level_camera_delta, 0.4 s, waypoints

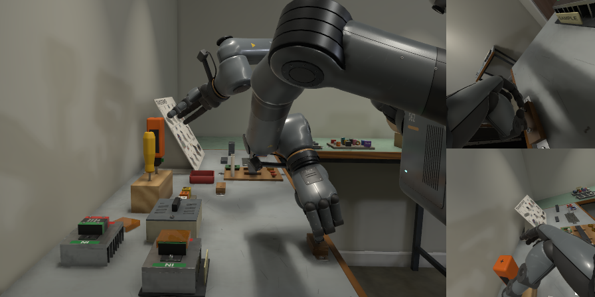R -128 70 1091, -82 57 5, 6 0 100, 96, tips 17 -13 122, 29 106 123, 6 108 124, -18 107 121. L 189 280 725, 29 96 2, -8 1 100, 0, tips 17 -35 107, 25 -54 109, 6 -44 70, -13 -40 62. Base. Camera 1160, 0 15 99, 100 -1 0

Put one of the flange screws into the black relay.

Rt500500500i499500500m500500500r500500500 L501488500500500500501t500498500i500501499m500500500r500500500 B500500500
